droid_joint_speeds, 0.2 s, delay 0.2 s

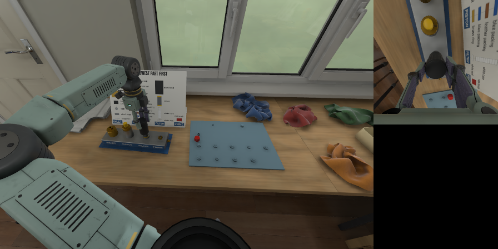R joints -83 106 89 91 74 91 -94, 665 322 873, 0 0 -100, 100 -6 0, 44. Torso joints 587. Base. Camera 236 18 1321, 70 16 -69, 22 -98 0

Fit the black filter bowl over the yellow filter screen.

[0.00, -0.06, 0.08, 0.03, 0.06, -0.08, -0.02, 0.72, 0.000, 0.000, 0.000, 0.00]
